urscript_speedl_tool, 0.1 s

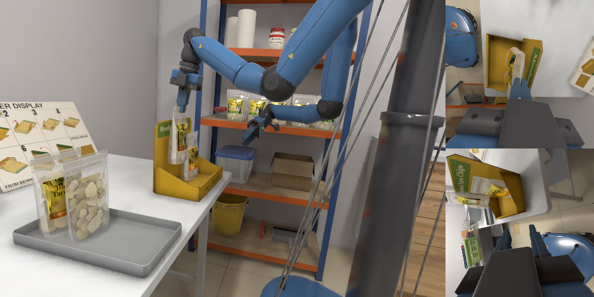R 119 189 1115, -58 60 -56, 16 75 64, 40. L -139 52 846, -17 99 4, -95 -17 26, 2. Base. Camera 1092, 2 21 98, 100 -8 0

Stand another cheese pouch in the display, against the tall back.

speedl(in_tool([0.000, 0.000, 0.000, 0.00, 0.00, 0.00]), a=5) # right
rq_move(146) # right
speedl(in_tool([0.000, 0.000, 0.000, 0.00, 0.00, 0.00]), a=5) # left
rq_move(255) # left
set_base([0.000, 0.000, 0.00])
